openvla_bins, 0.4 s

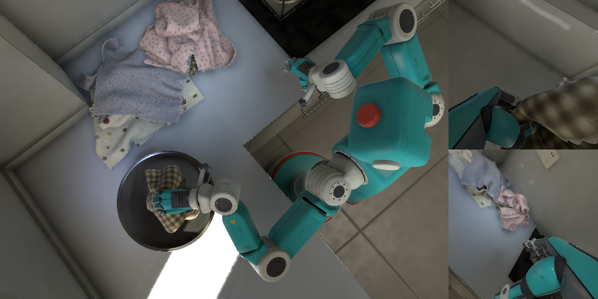R 177 -173 868, 1 18 98, -63 -76 15, 63, tips 10 -8 81, 14 69 82, 3 70 83, -8 70 80, -19 69 68. L -148 111 788, -62 19 76, 78 6 63, 7, tips 9 -17 81, 14 -34 82, 3 -33 83, -7 -32 81, -18 -31 72. Camera 1038, -1 -18 -98

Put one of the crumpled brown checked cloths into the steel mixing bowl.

128 128 128 128 128 128 255 128 128 128 128 128 128 128 128 128 128 128 128 128 128 128 128 140 194 132 172 120 2 128 128 128 128 128 129 128 128 128 128 128 128 128 128 128
